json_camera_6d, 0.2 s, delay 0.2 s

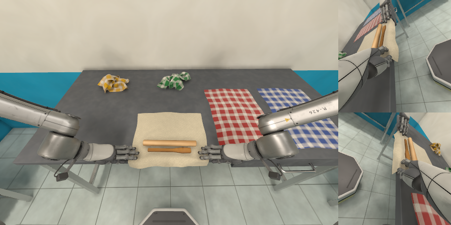R 246 229 595, 2 67 74, -95 -21 22, 40, tips 30 104 101, 29 155 104, 5 166 109, -19 156 105. L -250 230 592, -2 67 74, -95 22 -23, 40, tips 30 -104 101, 29 -155 105, 5 -166 110, -19 -156 105. Base. Head 0 48. Camera 1387, 0 -67 -75
{"right": {"position": [0.246, 0.229, 0.595], "rotation": [-0.306, 0.713, -0.631, -0.952, -0.214, 0.219], "gripper": 0.040, "thumb": [0.030, 0.104, 0.101], "index": [0.029, 0.155, 0.104], "middle": [0.005, 0.166, 0.109], "ring": [-0.019, 0.156, 0.105]}, "left": {"position": [-0.250, 0.230, 0.592], "rotation": [0.318, 0.709, -0.629, -0.948, 0.221, -0.229], "gripper": 0.040, "thumb": [0.030, -0.104, 0.101], "index": [0.029, -0.155, 0.105], "middle": [0.005, -0.166, 0.110], "ring": [-0.019, -0.156, 0.105]}, "base": [0.000, 0.000, 0.000], "head": [0.001, 0.838]}

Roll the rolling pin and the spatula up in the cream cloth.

{"right": {"position": [0.246, 0.238, 0.588], "rotation": [-0.303, 0.712, -0.633, -0.952, -0.205, 0.226], "gripper": 0.038, "thumb": [0.030, 0.104, 0.101], "index": [0.029, 0.155, 0.104], "middle": [0.006, 0.161, 0.115], "ring": [-0.019, 0.156, 0.105]}, "left": {"position": [-0.250, 0.241, 0.585], "rotation": [0.315, 0.708, -0.632, -0.948, 0.211, -0.237], "gripper": 0.038, "thumb": [0.031, -0.104, 0.101], "index": [0.029, -0.155, 0.104], "middle": [0.006, -0.161, 0.115], "ring": [-0.019, -0.156, 0.105]}, "base": [0.000, 0.000, 0.000], "head": [-0.001, 0.837]}
